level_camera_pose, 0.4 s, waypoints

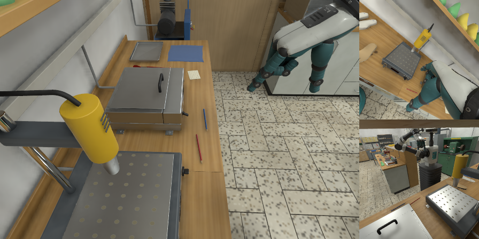R 193 227 302, 0 100 0, -100 0 5, 72, tips 15 -12 123, 15 106 124, 6 43 75, -10 40 67, -22 39 61. Camera 718, -2 72 69, 100 2 0
R548557326500600500400500505072t500500500i500500500m500500500r500500500l500500500

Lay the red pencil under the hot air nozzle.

R528558340492599488401491492071r499500500
